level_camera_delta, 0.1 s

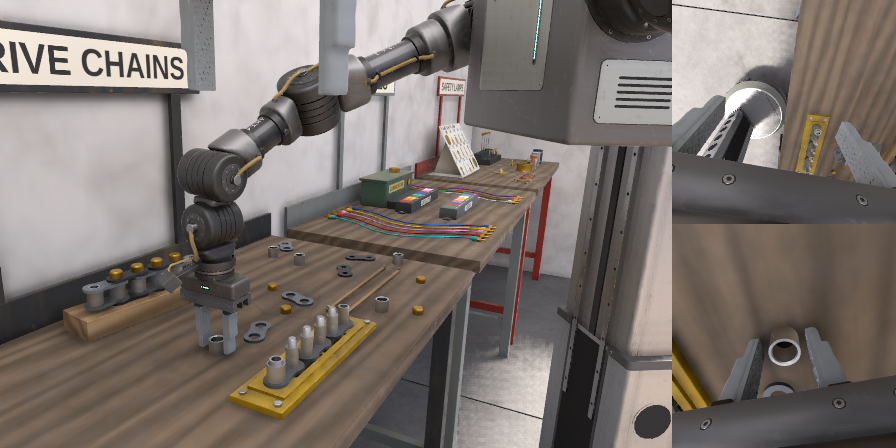R -189 419 801, 0 100 0, -89 0 46, 42. L -52 -8 376, 0 100 0, -83 0 56, 110. Base. Camera 440, 1 25 97, 100 -3 0

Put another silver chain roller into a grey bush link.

R500505501500500500500 L500500500 B500500500
